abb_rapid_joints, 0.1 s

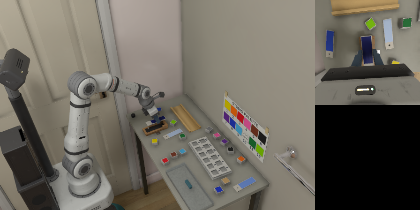R joints -15 13 117 -10 33 27, 545 105 872, 30 -2 -95, -9 -100 -1, 32. Torso joints 346. Base. Camera -29 -1069 2022, 35 70 -63, 87 -50 -7
MoveAbsJ [-14.5,13.0,117.5,-9.5,33.4,26.9], vmax, fine, tool0;
g_MoveTo 31.8;
Set_torso [345.9];
Set_base [0.0,0.0,0.0];

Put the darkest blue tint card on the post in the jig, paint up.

MoveAbsJ [-13.9,13.0,118.9,-6.7,31.7,24.5], vmax, fine, tool0;
g_MoveTo 30.8;
Set_base [-0.2,0.0,0.0];
